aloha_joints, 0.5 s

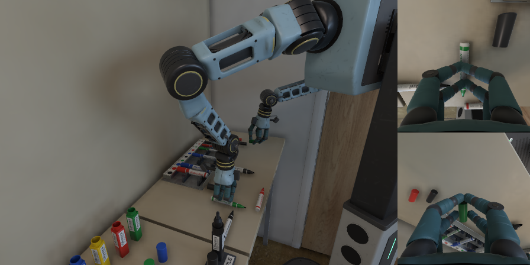R joints 44 21 -81 78 -135 63 74, 454 -42 66, 15 13 -98, -97 22 -12, 0, tips 18 -6 131, 19 7 130, -19 14 131, -19 -16 131. L joints 53 70 -122 112 -144 41 17, 225 312 24, 0 -1 -100, 56 -83 1, 0, tips 18 1 123, 19 -6 128, -19 -3 125, -19 6 127. Torso joints 883. Base. Camera -323 719 576, 80 -45 -40, -51 -86 -4
[0.928, 1.216, -2.126, 1.959, -2.517, 0.708, 0.301, 0.00, 0.018, 0.001, 0.123, 0.019, -0.006, 0.128, -0.019, -0.003, 0.125, -0.019, 0.006, 0.127, 0.766, 0.362, -1.407, 1.367, -2.356, 1.106, 1.285, 0.00, 0.018, -0.006, 0.131, 0.019, 0.007, 0.130, -0.019, 0.014, 0.131, -0.019, -0.016, 0.131, 0.883, 0.000, 0.000, 0.000]

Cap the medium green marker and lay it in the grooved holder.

[0.924, 1.212, -2.123, 1.955, -2.524, 0.709, 0.306, 0.00, 0.018, -0.008, 0.119, 0.019, 0.022, 0.108, -0.019, 0.021, 0.110, -0.019, -0.022, 0.108, 0.754, 0.372, -1.364, 1.357, -2.339, 1.152, 1.396, 0.00, 0.018, -0.003, 0.130, 0.019, 0.005, 0.130, -0.019, 0.009, 0.129, -0.019, -0.011, 0.129, 0.882, 0.000, 0.000, 0.000]
